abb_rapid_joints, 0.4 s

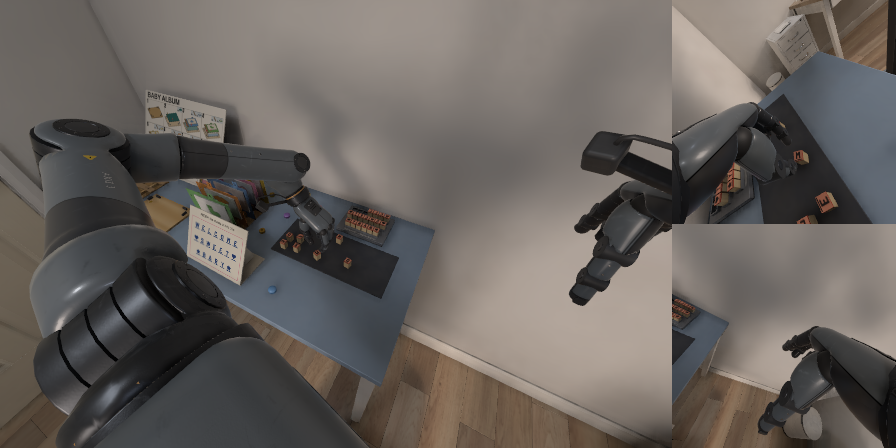R joints 94 67 -55 120 -99 94 -107, 441 -53 382, 0 0 -100, 100 0 0, 96, tips 17 -13 122, 29 106 123, 6 107 125, -18 107 121. L joints 21 96 -43 103 132 -55 -84, 434 398 62, 0 0 -100, -20 98 0, 11, tips 16 -27 124, 25 -66 125, 6 -44 74, -13 -40 66. Torso joints 667. Camera 111 53 623, 53 45 -72, 65 -76 0
T_ROB_R: MoveAbsJ [93.6,67.2,-55.4,120.4,-99.2,94.1,-106.9], vmax, fine, tool0;
T_ROB_R: g_MoveTo 96.0;
T_ROB_R: Set_thumb [16.8,-12.7,121.9];
T_ROB_R: Set_index [29.1,106.0,123.5];
T_ROB_R: Set_middle [5.6,107.0,124.6];
T_ROB_R: Set_ring [-18.0,106.8,121.1];
T_ROB_L: MoveAbsJ [20.7,95.8,-43.3,103.0,132.4,-54.7,-84.2], vmax, fine, tool0;
T_ROB_L: g_MoveTo 10.9;
T_ROB_L: Set_thumb [16.4,-27.2,123.7];
T_ROB_L: Set_index [25.2,-65.7,124.6];
T_ROB_L: Set_middle [5.6,-43.6,74.3];
T_ROB_L: Set_ring [-13.1,-40.2,66.3];
Set_torso [666.6];

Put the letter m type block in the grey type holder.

T_ROB_L: MoveAbsJ [20.7,95.5,-43.4,102.8,132.3,-54.9,-84.2], vmax, fine, tool0;
T_ROB_L: g_MoveTo 10.4;
T_ROB_L: Set_thumb [16.5,-27.3,123.7];
T_ROB_L: Set_index [25.0,-65.4,125.3];
T_ROB_L: Set_middle [5.6,-43.6,74.5];
T_ROB_L: Set_ring [-13.3,-40.3,65.7];
